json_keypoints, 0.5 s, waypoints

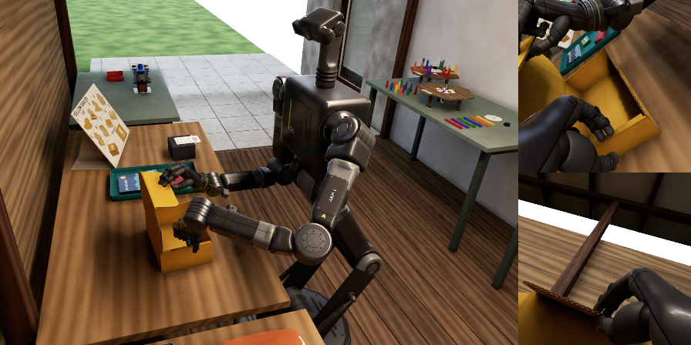R 502 -32 1030, 90 43 -12, 13 1 99, 0, tips 15 42 124, 23 56 126, 6 58 127, -10 43 56, -22 42 51. L 451 125 898, 1 -3 -100, -10 99 -3, 21, tips 15 -29 125, 24 -65 125, 7 -65 125, -10 -40 66, -21 -39 59. Base. Camera 656 1136 1728, -33 -81 -48, -94 35 5
{"right": {"points": [394.6, -83.2, 1043.7, 500.8, -31.8, 1019.5, 503.4, -31.6, 1039.5], "thumb": [15.3, 42.2, 123.5], "index": [23.3, 56.4, 125.5], "middle": [5.6, 58.4, 126.6], "ring": [-10.5, 43.1, 55.9], "little": [-21.7, 41.6, 51.0]}, "left": {"points": [450.0, 128.4, 1018.4, 449.5, 145.6, 897.9, 453.4, 105.1, 899.0], "thumb": [14.8, -29.1, 124.5], "index": [24.0, -64.7, 125.5], "middle": [6.7, -64.9, 125.4], "ring": [-9.7, -39.9, 65.5], "little": [-21.1, -38.9, 59.4]}, "base": [0.0, 0.0, 0.000]}

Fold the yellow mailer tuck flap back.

{"right": {"points": [384.9, -97.8, 1131.8, 474.9, -47.6, 1068.4, 488.6, -46.8, 1095.9], "thumb": [15.3, 34.2, 123.6], "index": [22.9, 64.0, 125.3], "middle": [5.5, 65.8, 126.2], "ring": [-10.6, 42.2, 57.6], "little": [-20.9, 40.8, 51.7]}, "left": {"points": [450.8, 127.0, 1033.0, 449.0, 150.1, 912.9, 453.7, 103.3, 913.1], "thumb": [14.8, -28.2, 124.5], "index": [25.7, -74.6, 127.5], "middle": [6.7, -64.8, 125.2], "ring": [-9.7, -40.0, 65.7], "little": [-20.8, -38.9, 59.4]}}
